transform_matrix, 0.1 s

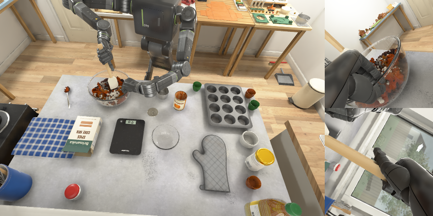R 577 -92 315, 94 -22 -26, 22 97 -3, 0, tips 64 98 76, 23 43 57, 5 44 53, -13 42 47, -29 39 44. L 497 19 103, -11 -40 -91, 23 88 -42, 0, tips 13 -38 124, 18 -54 125, 2 -49 124, -12 -48 122, -27 -49 109. Base. Camera 1067 416 865, -55 -17 -82, -35 94 4
right matrix: -0.257 0.221 0.941 0.577 0.026 0.975 -0.222 -0.092 -0.966 -0.032 -0.256 0.315; gripper: 0.000; thumb: 0.064 0.098 0.076; index: 0.023 0.043 0.057; middle: 0.005 0.044 0.053; ring: -0.013 0.042 0.047; little: -0.029 0.039 0.044
left matrix: -0.966 0.232 -0.111 0.497 0.257 0.878 -0.405 0.019 0.004 -0.420 -0.908 0.103; gripper: 0.000; thumb: 0.013 -0.038 0.124; index: 0.018 -0.054 0.125; middle: 0.002 -0.049 0.124; ring: -0.012 -0.048 0.122; little: -0.027 -0.049 0.109
base: 0.000 0.000 0.000

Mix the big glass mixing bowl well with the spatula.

right matrix: -0.233 0.192 0.953 0.570 0.169 0.973 -0.155 -0.103 -0.958 0.125 -0.260 0.289; thumb: 0.064 0.095 0.079; index: 0.023 0.045 0.056; middle: 0.006 0.047 0.053; ring: -0.012 0.043 0.047; little: -0.028 0.040 0.043
left matrix: -0.966 0.236 -0.110 0.497 0.260 0.876 -0.407 0.018 0.000 -0.422 -0.907 0.104; thumb: 0.009 -0.068 0.109; index: 0.020 -0.035 0.117; middle: 0.005 -0.039 0.118
